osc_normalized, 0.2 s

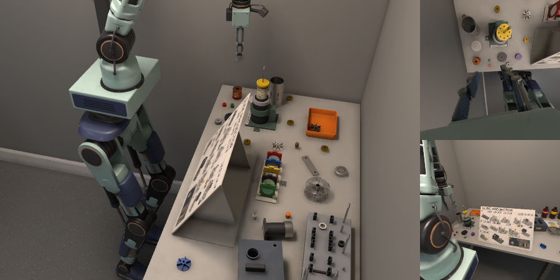R 372 282 270, 1 1 -100, 25 -97 -1, 60. Base. Camera 697 -1123 1109, -22 71 -66, 95 30 0

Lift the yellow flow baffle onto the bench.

[0.239, -0.101, 0.099, -0.008, -0.016, 0.111, 0.13, 0.000, 0.000, 0.000]
